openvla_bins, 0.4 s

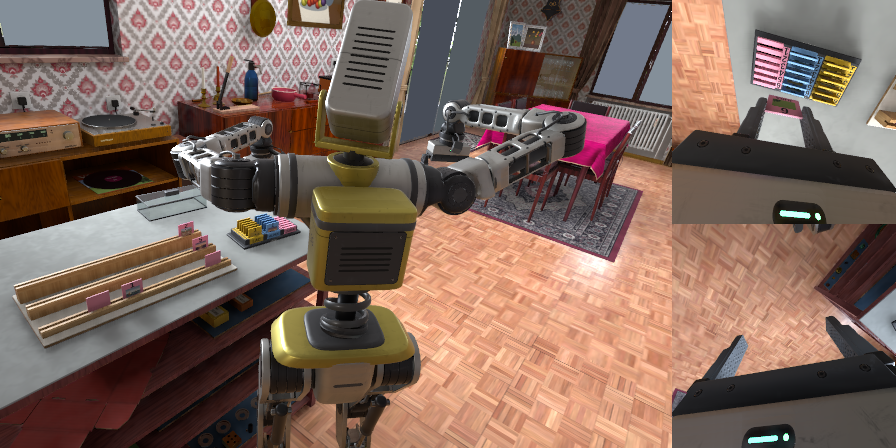R 307 -119 1242, -10 89 44, -98 -1 -21, 110. L -232 -111 1378, -2 86 51, -74 33 -58, 47. Base. Camera 684, 10 -89 -44

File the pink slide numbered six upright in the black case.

128 128 128 128 128 128 255 150 149 166 128 129 129 99 128 128 128
